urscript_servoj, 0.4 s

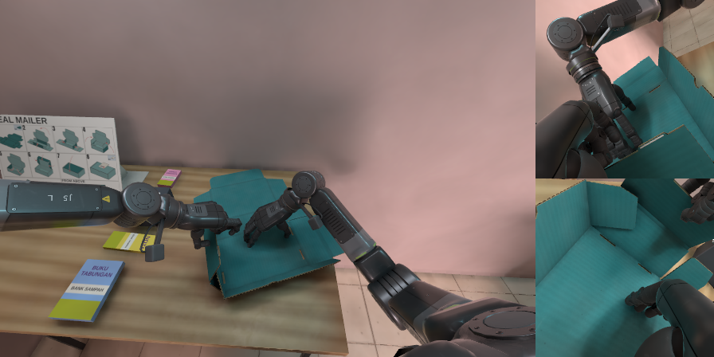R joints 24 23 -15 94 63 -92 -61, 429 -164 15, 1 2 -100, 10 99 2, 96, tips 16 -10 122, 21 106 124, 4 107 125, -13 107 122, -28 104 102. L joints 106 22 -131 100 -23 16 112, 409 -28 112, 1 -16 -99, -4 99 -16, 30, tips 15 -16 107, 16 -78 107, 6 -44 74, -10 -40 66, -21 -39 60. Torso joints 335. Base. Camera 75 -31 612, 69 -25 -68, -34 -94 0
servoj([0.4146, 0.4029, -0.2698, 1.6377, 1.1061, -1.6043, -1.0678]) # right
rq_move(0) # right
set_thumb([0.016, -0.010, 0.122]) # right
set_index([0.021, 0.106, 0.124]) # right
set_middle([0.004, 0.107, 0.125]) # right
set_ring([-0.013, 0.107, 0.122]) # right
set_little([-0.028, 0.104, 0.102]) # right
servoj([1.8554, 0.3793, -2.2911, 1.7493, -0.4071, 0.2716, 1.9552]) # left
rq_move(175) # left
set_thumb([0.015, -0.016, 0.107]) # left
set_index([0.016, -0.078, 0.107]) # left
set_middle([0.006, -0.044, 0.074]) # left
set_ring([-0.010, -0.040, 0.066]) # left
set_little([-0.021, -0.039, 0.060]) # left
set_torso([0.335])
set_base([0.000, 0.000, 0.0000])

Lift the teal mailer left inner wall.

servoj([0.4102, 0.4039, -0.2811, 1.6197, 1.0884, -1.6025, -1.0755]) # right
rq_move(27) # right
set_thumb([0.014, -0.008, 0.122]) # right
set_middle([0.005, 0.092, 0.127]) # right
servoj([1.6790, 0.7033, -2.1527, 1.7666, -0.4352, 0.4136, 1.7068]) # left
rq_move(173) # left
set_thumb([0.016, -0.015, 0.107]) # left
set_index([0.015, -0.078, 0.107]) # left
set_middle([0.006, -0.044, 0.075]) # left
set_ring([-0.010, -0.040, 0.067]) # left
set_base([0.000, 0.000, -0.0004])
